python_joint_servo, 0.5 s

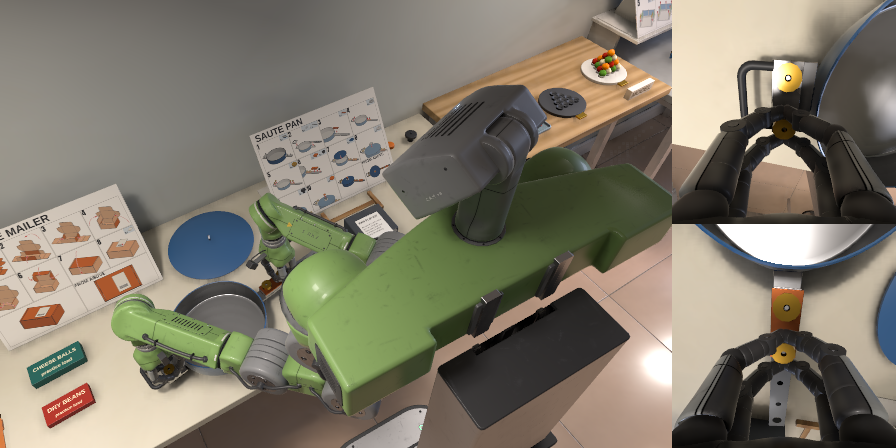R joints -37 40 2 59 136 125 155, 523 143 886, 0 0 -100, 95 32 1, 0, tips 19 -3 145, 18 3 146, -18 3 145, -18 -4 144. L joints 42 -13 78 31 141 117 -155, 408 492 883, 0 0 -100, 28 -96 0, 0, tips 19 3 145, 18 -4 145, -18 -6 147, -18 5 147. Torso joints 759. Base. Camera -262 354 2041, 57 -28 -77, -48 -88 -3
right.servo_j([-0.653, 0.701, 0.031, 1.029, 2.376, 2.183, 2.699])
right.gripper.move(0.000)
right.move_thumb(0.019, -0.003, 0.145)
right.move_index(0.018, 0.003, 0.146)
right.move_middle(-0.018, 0.003, 0.145)
right.move_ring(-0.018, -0.004, 0.144)
left.servo_j([0.732, -0.235, 1.367, 0.534, 2.461, 2.038, -2.702])
left.gripper.move(0.000)
left.move_thumb(0.019, 0.003, 0.145)
left.move_index(0.018, -0.004, 0.145)
left.move_middle(-0.018, -0.006, 0.147)
left.move_ring(-0.018, 0.005, 0.147)
torso.move(0.759)
base.move(0.000, 0.000, 0.000)

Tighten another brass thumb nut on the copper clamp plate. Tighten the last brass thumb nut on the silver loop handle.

right.servo_j([-0.652, 0.675, 0.111, 0.959, 2.390, 2.166, 1.508])
right.gripper.move(0.020)
right.move_thumb(0.018, -0.018, 0.147)
right.move_index(0.018, 0.018, 0.147)
right.move_middle(-0.018, 0.017, 0.147)
right.move_ring(-0.018, -0.017, 0.147)
left.servo_j([0.731, -0.188, 1.207, 0.714, 2.397, 2.146, -1.562])
left.gripper.move(0.015)
left.move_thumb(0.019, 0.016, 0.146)
left.move_index(0.018, -0.015, 0.146)
left.move_middle(-0.018, -0.015, 0.147)
left.move_ring(-0.018, 0.018, 0.146)
